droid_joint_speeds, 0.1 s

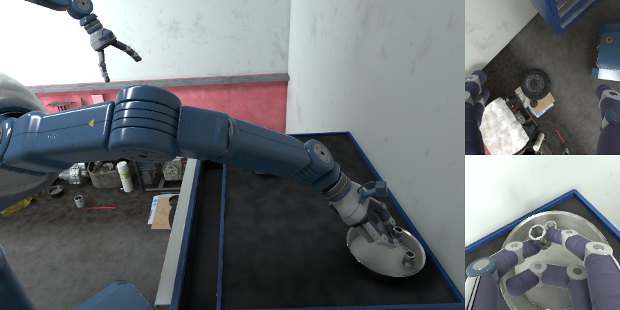R joints 140 63 70 68 36 8, 552 -791 1025, 34 -68 -65, -93 -33 -14, 0, tips 0 -11 139, 12 11 146, -12 -22 97. L joints 172 17 107 2 -47 -5, 539 234 1200, 29 -29 -91, -96 -7 -28, 126, tips 0 75 145, 12 -74 147, -12 -74 147. Torso joints 768. Camera 22 -895 1519, 58 62 -53, 71 -71 -5

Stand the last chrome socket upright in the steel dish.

[-0.43, -0.18, -0.18, 0.35, -0.17, 0.00, 1.00, 0.000, 0.000, 0.000, 0.000, 0.000, 0.000, 0.000, 0.000, 0.000, -0.02, 0.00, -0.02, 0.01, 0.00, -0.01, 0.00, 0.000, 0.000, 0.000, 0.000, 0.000, 0.000, 0.000, 0.000, 0.000, 0.000]
